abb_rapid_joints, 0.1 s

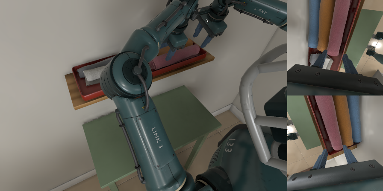R joints 125 35 -97 84 -79 93 -42, 533 -182 460, 34 -1 -94, 94 1 34, 50. L joints 130 6 -106 69 113 -86 -30, 526 -6 459, 34 1 -94, -94 -1 -34, 50. Torso joints 421. Base. Camera 53 316 836, 60 -29 -75, -44 -90 -1
T_ROB_R: MoveAbsJ [124.7,35.2,-96.8,84.2,-78.6,93.4,-42.0], vmax, fine, tool0;
T_ROB_R: g_MoveTo 50.0;
T_ROB_L: MoveAbsJ [130.1,5.8,-105.5,68.7,113.4,-85.8,-30.4], vmax, fine, tool0;
T_ROB_L: g_MoveTo 50.3;
Set_torso [420.6];
Set_base [0.0,0.0,0.0];

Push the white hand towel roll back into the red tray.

T_ROB_R: MoveAbsJ [125.9,37.1,-96.1,87.9,-77.8,94.5,-40.0], vmax, fine, tool0;
T_ROB_R: g_MoveTo 58.8;
T_ROB_L: MoveAbsJ [130.4,7.7,-105.9,69.6,114.3,-86.4,-23.8], vmax, fine, tool0;
T_ROB_L: g_MoveTo 68.2;
